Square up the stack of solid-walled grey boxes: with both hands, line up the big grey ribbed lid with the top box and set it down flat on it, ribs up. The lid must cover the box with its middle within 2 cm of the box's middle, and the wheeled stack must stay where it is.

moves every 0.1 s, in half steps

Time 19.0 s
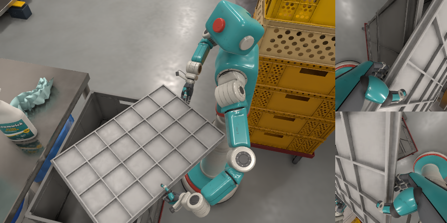C554 R517734437481499402480598503036t510508581i514553582m503554582r491554580l481555572e556702513 L494734335428500569514402515035t510492582i514447582m503446583r492446580l482445572e560698347

R517500468t500505500i500495500m500496500r500495500l501495500 L485498491t500495500i500505500m500505500r500505500l500505500
R514500473m500495500 L487498495500496500500
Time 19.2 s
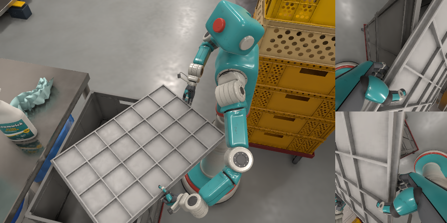C554 R519734433481499402479598503032t510510581i514551583m503552582r491552580l482553572e556705511 L491734333427500568514402515031t510490582i514449582m503449583r492448580l482448572e558698347

R510498480500502500500i500495500r500495500l500495500 L492498498t500495500i500505500m500505500r500505500l500505500
R508498491t500504500i500496500m500496500r500495500l500495500 L497498498t500496500i500504500m500505500r500505500l500505500
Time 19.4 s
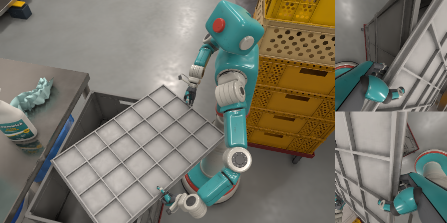C554 R519734431480499402480598503027t510512581i514549582m503550582r491549580l482551572e557707510 L490734333426500567514402515027t510488582i514451582m503451583r492451580l482450572e556698347

Ri500499500m500496500r500495500l500495500 Lt500496500i500504500m500505500r500505500l500505500
Rt500503500i500501500m500496500r500495500l500495500 Lt500496500i500504500m500505500r500505500l500505500
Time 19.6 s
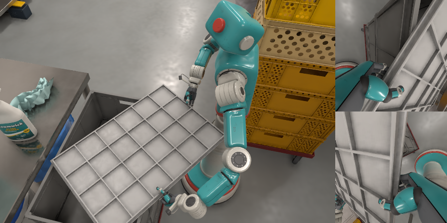C554 R520734431480499402480598503024t510515581i514549583m503547582r491545580l482547572e557708509 L490734333426500567514402515021t510485582i514454583m503455583r492454580l482454572e556698347

Rt500503500m500496500r500495500l500495500 Lt500496500i500504500m500505500r500505500l500505500
Rt500503501m500501500r500494500l500495500 Lt500496500i500499500m500505500r500505500l500505500
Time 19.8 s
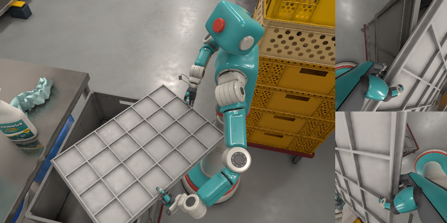C554 R520734431480499402480598503023t510516581i514550583m503547583r491544581l482545572e557708509 L490735333426500567514402515018t510483582i514454583m503456583r492456580l482456572e556698347

Rt500503501m500501500r500499500l500495500 Lt500496500m499500500r500505500l500505500
Rt500503500l500495500 Lt500496500r500505500l500505500
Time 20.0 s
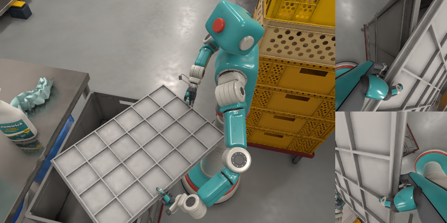C554 R520734431480499402480598503021t510518582i514550583m503548583r491544581l482541572e557707509 L490735333426500567514402515017t510481582i514453583m503456583r492459581l482460572e556698347

Rt500505500r501500499l500495500 Lt500497499i500503500m500503499r500501499l500502500
Rt500505500l500495500 Lt501484494i500510498m501508497r500504498
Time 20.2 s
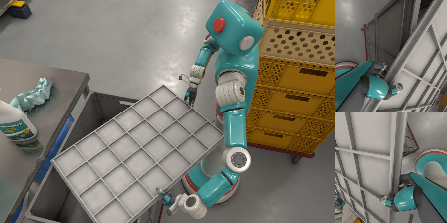C554 R520734431480499402480598503019t510520582i514550583m503548583r491544581l481538572e557707509 L490735333426500567514402515016t510481582i514454583m502456583r492459581l482461572e556698347

Rl500495500 Lt503473486i500516495m501511496r500506498
Rt500505500l501498500 Lt504469482i499518493m500511495r501505498
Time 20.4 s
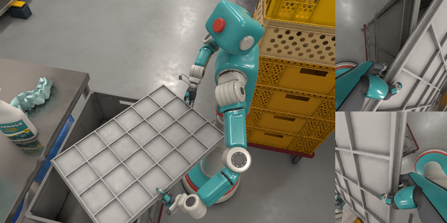C554 R520734431480499402480598503018t510522582i514550583m503548583r492545581l481537573e557707509 L490735333426500567514402515013t511479582i514455583m503457583r491459580l482461572e556698347

R498500503t500505499i500498500m500498500l501505500 L505496503t503473485i499516494
R489500510500504500500t502518492i500491498m500495498r500497499l501508499 L512496507500498500500t502478490i499513496m500509497l500501500
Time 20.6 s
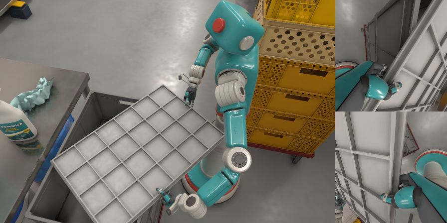C554 R519734431480499402480598503016t510522583i514550583m503547583r492544581l481538573e557707510 L490734333426500567514402516012t511478581i513455583m502457583r492459580l482460572e556698347

R479500520500508500500t504528483i500484496m500492497r500495499 L518494513500496500500t502476488i501515495m501510496
R469500528500512500500t505530480i500484495m500491497l501504500 L520494517500496500500t503473485i500516494m501511495r500505498
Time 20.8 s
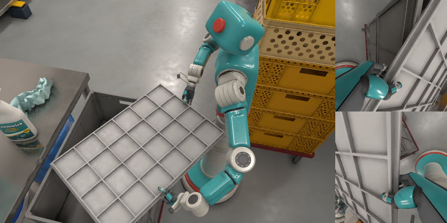C554 R517734433477499403480598504013t510524582i514548582m502546582r492544580l481543572e557706510 L492734334425500566514402516013t511478581i513455583m502457583r492459580l482461572e559698347

R460500532500514500500t505530480i499483495r501495498l501501500 L519494519500496500500t503471482i500519492m501513494r500506498l501503499
R452502534502516501500r501494498l501499500 L520496521500496500500
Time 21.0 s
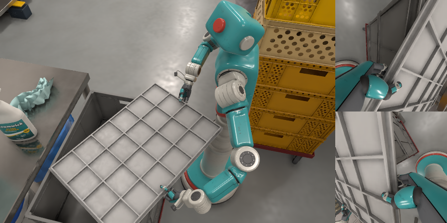C554 R512734437471499404480598505012t511524582i514548582m502546582r492544580l482544572e556705511 L494734336424500565513402516012t511478581i514455583m503457583r492459580l482461572e563698348

R443502536500516500500 L516496524500496500500t503471483
R436500536500518500500t504530480r500496499e474484501 L512494526
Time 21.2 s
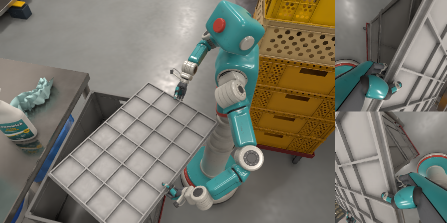C554 R505734440466499406480598506012t510524582i513547583m502545582r492543580l482543572e555704511 L495734339423500563513402516012t511478581i515455583m503457583r492459580l482461572e566697348

R428500534500518500500 L507494527500498500500
R425500532500516500500 L501496529500498500500
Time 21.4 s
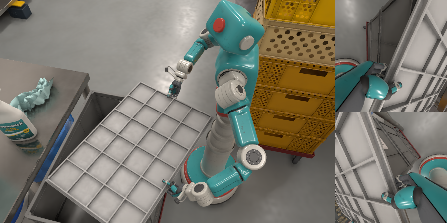C554 R497734444460499408480598507012t510524582i513547583m502545582r492543580l482543572e551702511 L496734341422501563513402517012t511478582i515455583m503457583r492459580l482461572e568697349

R422500528500514500500t503528483i501486496m501493498l500501500 L499498529502496501500
R421500527500512500500t504530480i501484494m501492497 L494498529
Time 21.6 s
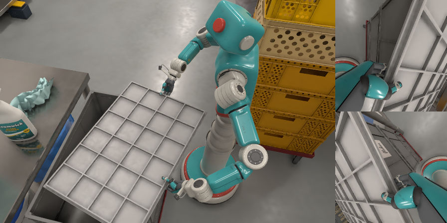C554 R489734447456499410481598508013t510524582i513547583m502545582r492543580l482543572e547701510 L495734344421500561513402516012t511479582i515455582m503457583r492459580l482461572e570697349

R420500524500512500500 L490496529500498500500
R420500520500514500500l500499500 L488496528500498500500
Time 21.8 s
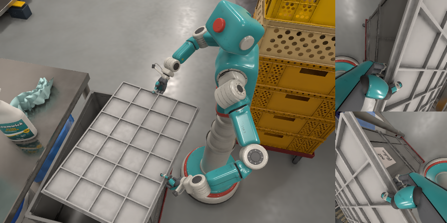C554 R480734449453499412481598509012t510524582i514547583m502545582r492543580l482544572e543700508 L493734347420500560512402517012t511479582i515455582m503457583r492459580l482461572e570697349

R424500517500514500500 L486498527500496500500i498518493l502502499
R431500514500512500500 L486498524500496500500
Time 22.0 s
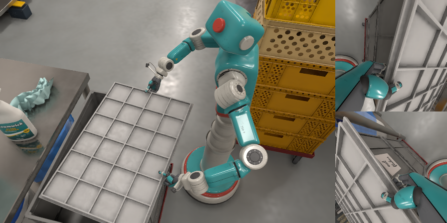C554 R474734450449499414482598509012t511524582i514547582m502545582r492543580l482543572e539700505 L492734349419500559512402517012t511479582i515455582m503457583r492459580l482461572e570696349

R436500513502512501500 L488498523500496500500
R440502511502510501500t503530480m501493498l500501500 L489498522500494500500
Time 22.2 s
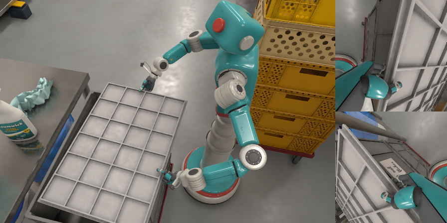C554 R465734452445499416482598511012t511524582i514547582m502545582r492543580l482543572e535700501 L490734352418500557512402517012t511478581i514455582m503457583r492459581l482461572e569696348

R451504508500508500500 L491498518499494502500t502471483r501506498l502501500
R462504505500508500500 L495500516499496502500
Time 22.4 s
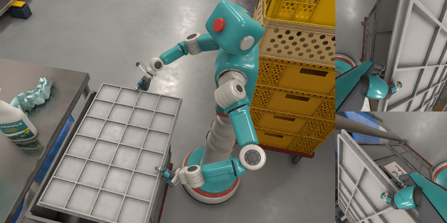C554 R461734452444499417482598511013t510523582i514547582m503545582r492543580l482543572e532701497 L489734353417500556512402518012t511478581i514455582m503457583r492459581l482461572e569695348

R476504504 L497500512502496501500
R488504504500504500500 L498498508
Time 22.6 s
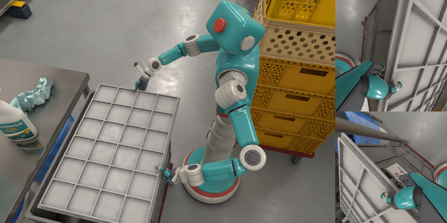C554 R458734452442499418482598511013t510523582i514546582m503545582r492542580l482544572e530701494 L489734354416500554511402517012t511479582i514456582m503457583r492459581l483461572e569694348

hold
hold
